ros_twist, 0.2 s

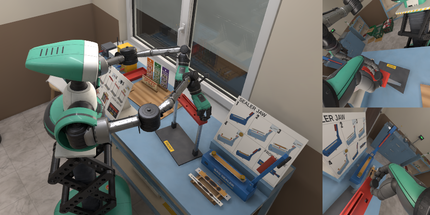R 618 -31 322, 0 0 -100, 50 -86 0, 22, tips 15 27 124, 24 65 125, 6 64 125, -10 42 56, -22 42 51. L 536 205 322, 0 -1 -100, 32 95 -1, 22, tips 16 -28 124, 24 -66 125, 6 -63 125, -10 -42 56, -22 -41 51. Base. Camera 202 -1042 1317, 14 73 -66, 99 -15 4

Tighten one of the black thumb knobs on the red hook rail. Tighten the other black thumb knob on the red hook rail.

right_twist: {linear: {x: 0.006, y: 0.000, z: -0.001}, angular: {x: -0.01, y: -0.02, z: 0.59}}
right_gripper: {position: 0.021}
right_thumb: {thumb_x: -0.009, thumb_y: -0.060, thumb_z: 0.015}
right_index: {index_x: 0.005, index_y: 0.031, index_z: 0.010}
right_middle: {middle_x: 0.000, middle_y: 0.030, middle_z: 0.010}
right_ring: {ring_x: 0.006, ring_y: -0.001, ring_z: 0.001}
right_little: {little_x: -0.002, little_y: -0.005, little_z: 0.001}
left_twist: {linear: {x: -0.003, y: 0.001, z: 0.000}, angular: {x: -0.02, y: 0.00, z: 0.59}}
left_gripper: {position: 0.021}
left_thumb: {thumb_x: 0.000, thumb_y: 0.056, thumb_z: 0.015}
left_index: {index_x: 0.005, index_y: -0.035, index_z: 0.010}
left_middle: {middle_x: 0.000, middle_y: -0.030, middle_z: 0.010}
left_ring: {ring_x: 0.001, ring_y: 0.000, ring_z: 0.005}
left_little: {little_x: 0.000, little_y: 0.000, little_z: 0.000}
cmd_vel: {linear: {x: 0.000, y: 0.000}, angular: {z: 0.00}}
